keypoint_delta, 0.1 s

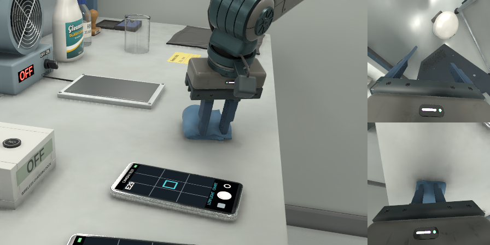R 70 291 642, -7 96 27, -97 0 -24, 26. L 251 219 -271, 0 100 0, 58 0 -82, 110. Camera 314, 3 41 91, 100 -7 0

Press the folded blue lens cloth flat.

R498497502508501499500502497 L499500500
